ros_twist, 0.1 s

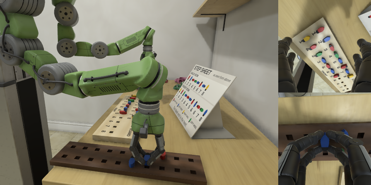R 490 -349 51, 0 0 -100, -98 18 0, 3, tips 19 -9 146, 18 10 146, -18 11 147, -18 -11 146. L 520 311 189, 0 0 -100, 73 -68 0, 126, tips 18 74 147, 18 -74 147, -18 -74 147, -18 74 147. Base. Camera 457 -802 379, 1 96 -27, 100 -1 1

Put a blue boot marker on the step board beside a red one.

right_twist: {linear: {x: -0.010, y: 0.029, z: 0.099}, angular: {x: -0.01, y: -0.01, z: -0.18}}
right_gripper: {position: 0.000}
right_thumb: {thumb_x: 0.004, thumb_y: -0.019, thumb_z: 0.008}
right_index: {index_x: 0.000, index_y: 0.020, index_z: 0.011}
right_middle: {middle_x: 0.000, middle_y: 0.021, middle_z: 0.008}
right_ring: {ring_x: 0.000, ring_y: -0.023, ring_z: 0.014}
left_twist: {linear: {x: 0.000, y: 0.000, z: 0.000}, angular: {x: 0.00, y: 0.00, z: 0.00}}
left_gripper: {position: 0.126}
left_thumb: {thumb_x: 0.000, thumb_y: 0.000, thumb_z: 0.000}
left_index: {index_x: 0.000, index_y: 0.000, index_z: 0.000}
left_middle: {middle_x: 0.000, middle_y: 0.000, middle_z: 0.000}
left_ring: {ring_x: 0.000, ring_y: 0.000, ring_z: 0.000}
cmd_vel: {linear: {x: 0.000, y: 0.000}, angular: {z: 0.00}}
